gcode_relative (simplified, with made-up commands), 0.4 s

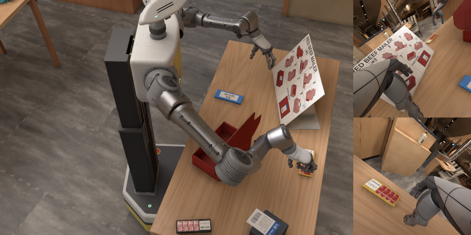R 659 -280 110, 2 0 -100, 97 -24 2, 59, tips 13 19 135, 25 94 137, 6 93 135, -11 43 69. L 522 324 157, -1 -9 -100, -82 57 -4, 104, tips 9 10 133, 26 -112 135, 7 -112 136, -11 -43 72. Base. Camera 278 -1198 1592, -9 62 -78, 100 8 -5

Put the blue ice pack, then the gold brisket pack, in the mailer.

T1 G91 G1 X55.8 Y70.6 Z-17.9 A0.0 B1.2 C-0.8 S84.7
T1 M100 (thumb) -0.7 -29.5 0.1
T1 M100 (index) 1.4 13.0 -2.2
T1 M100 (middle) 0.0 12.8 0.5
T1 M100 (ring) 0.0 0.1 2.8
T2 G91 G1 X-0.2 Y0.3 Z0.0
